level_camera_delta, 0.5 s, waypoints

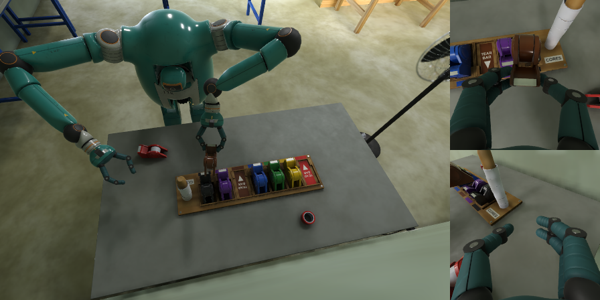R -359 743 309, 71 49 -50, -58 0 -82, 37, tips 0 -28 145, 12 26 147, -12 26 147. L -37 726 432, -3 77 -64, -100 0 4, 38, tips 0 28 145, 12 -27 146, -12 -27 146. Base. Camera 879, 2 87 50, 100 -3 0

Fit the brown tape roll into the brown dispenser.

R500501500500500500501t500501500i500500500m500501500 L616534454495475499485t500477493i500519494m500519495 B500500500
